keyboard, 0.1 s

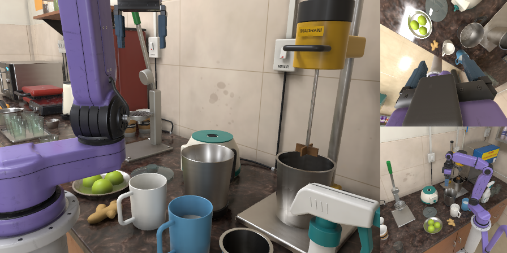R -116 -12 706, 1 100 0, 100 -1 -4, 89. Camera 1236, 0 27 96, 100 -1 0

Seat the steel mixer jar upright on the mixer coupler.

> d8 f20 s2 x3
